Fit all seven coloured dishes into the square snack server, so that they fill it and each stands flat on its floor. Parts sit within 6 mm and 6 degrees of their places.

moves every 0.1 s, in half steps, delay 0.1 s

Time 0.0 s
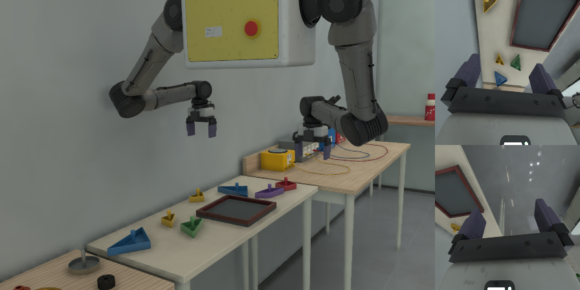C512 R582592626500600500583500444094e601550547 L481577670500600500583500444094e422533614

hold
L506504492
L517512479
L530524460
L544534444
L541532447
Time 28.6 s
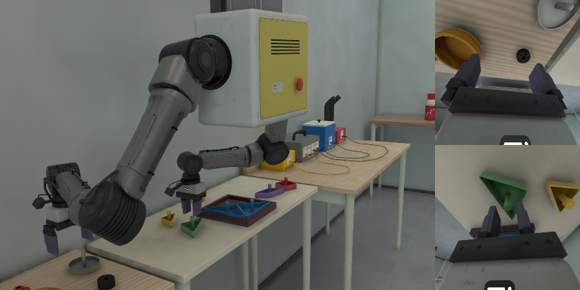C512 R472636611500600500414500551032e548585641 L400619512500600500558500581094e448574446

R501526502
R500536500
R500536500500500500476
R500528500
R500518500
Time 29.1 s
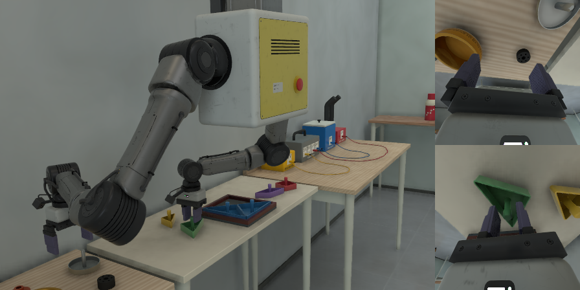C512 R472644612500600500414500551032e548586640 L400619512500600500558500581094e448574446

R500508500
hold
hold
hold
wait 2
R505482509500504500500
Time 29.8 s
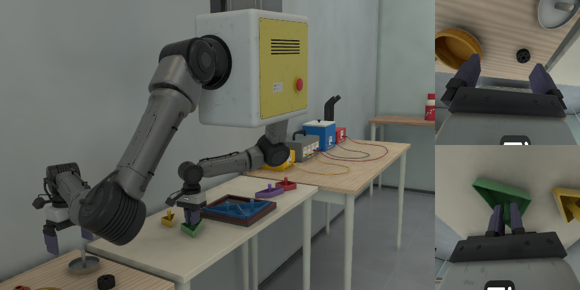C512 R472645611500600500414500551014e548586639 L400619512500600500558500581094e448574446

R510462520500510500500
R520438542500520500500
R532424560500528500500
R539426572500534500500
R540440574500536500500
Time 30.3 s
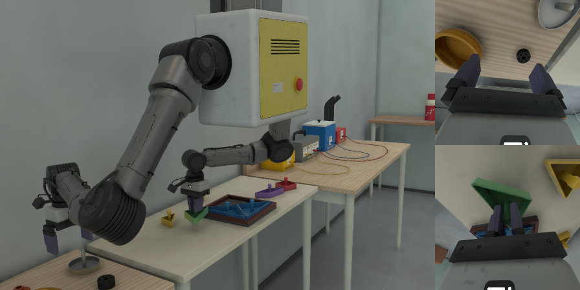C512 R477631621500600500423500564014e557581647 L400619512500600500558500581094e448574446

R540466574499536498500
R540486574500536500500
R540498574500538500500
R542500573500538500500
R540502574500536500500
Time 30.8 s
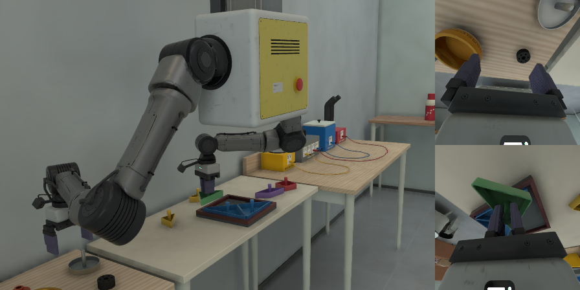C512 R488625641500600500449500586014e570574653 L400619512500600500558500581094e448574446

R540500576502536499500
R540500576502536499500
R540500574500536500500
R538502574500536500500
R540504574500536500500
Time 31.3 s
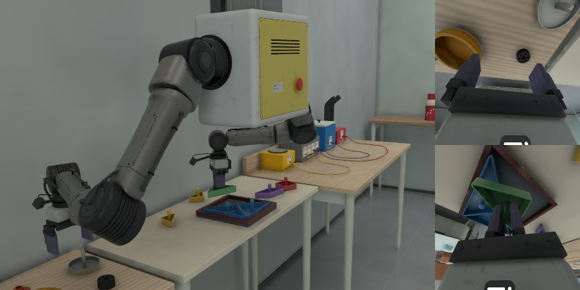C512 R499625660500600500480500598014e581567657 L400619512500600500558500581094e448574446

R539508572500534500500e525486501
R536514567500532500500
R527518553500526500500
R521520538502520499500
R512520521
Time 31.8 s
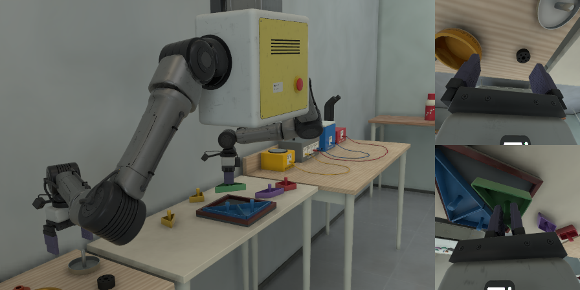C512 R508628677500600500508500600014e585565657 L400619512500600500558500581094e448574446

R504518507500504500500
R498512501
R498508501
hold
hold
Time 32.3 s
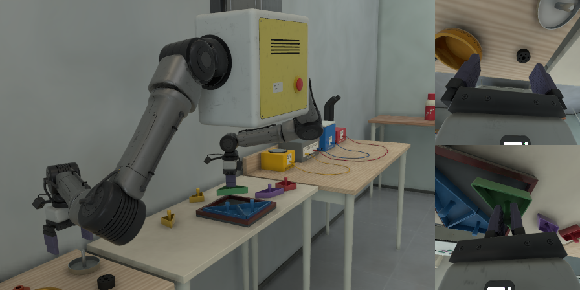C512 R509632679500600500511500599014e585566656 L400619512500600500558500581094e448574446

hold
R500512500
R500524500500498500500
R499528498
R499524498
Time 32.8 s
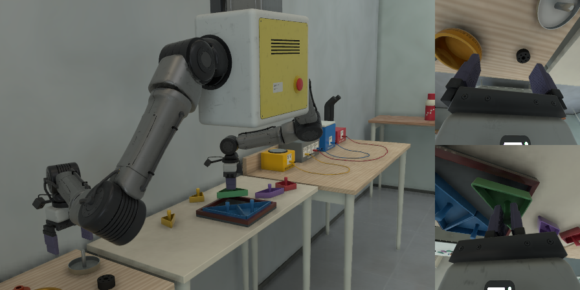C512 R509636679500600500510500599014e584567655 L400619512500600500558500581094e448574446

R501522502
R501520502
R499518504
R498516507
R498512507
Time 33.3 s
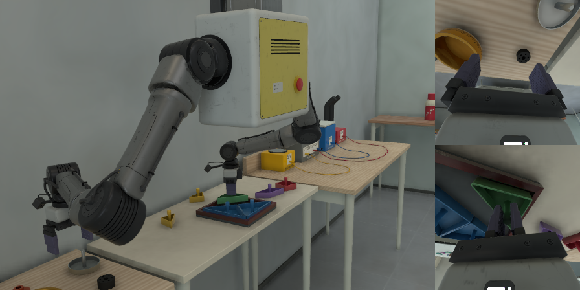C512 R508641680500600500510500599014e582569654 L400619512500600500558500581094e448574446

R499508504
R501504502
hold
hold
R500502500500500500518
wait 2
